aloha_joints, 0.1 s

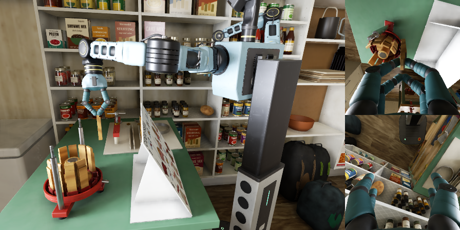R joints -20 146 35 122 -42 67 139, 376 -166 358, 0 0 -100, 0 100 0, 112, tips 19 -66 131, 19 66 131, -19 66 131, -19 -66 131. L joints 81 117 -80 101 -93 103 -125, 209 619 278, -23 7 -97, -30 -95 1, 3, tips 19 10 130, 19 -10 130, -19 -5 129, -19 6 129. Torso joints 875. Base. Camera -519 825 507, 76 -57 -31, -59 -81 3
[1.418, 2.042, -1.397, 1.758, -1.626, 1.795, -2.174, 0.03, 0.019, 0.010, 0.130, 0.019, -0.010, 0.130, -0.019, -0.005, 0.129, -0.019, 0.006, 0.129, -0.348, 2.554, 0.615, 2.122, -0.740, 1.169, 2.433, 1.00, 0.019, -0.066, 0.131, 0.019, 0.066, 0.131, -0.019, 0.066, 0.131, -0.019, -0.066, 0.131, 0.875, 0.000, 0.000, 0.000]

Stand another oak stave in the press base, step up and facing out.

[1.380, 2.138, -1.383, 1.669, -1.635, 1.763, -2.339, 0.00, 0.019, -0.002, 0.125, 0.019, 0.010, 0.120, -0.019, 0.009, 0.121, -0.019, -0.009, 0.120, -0.351, 2.556, 0.613, 2.124, -0.743, 1.163, 2.434, 1.00, 0.019, -0.066, 0.131, 0.019, 0.066, 0.131, -0.019, 0.066, 0.131, -0.019, -0.066, 0.131, 0.877, 0.000, 0.000, 0.000]
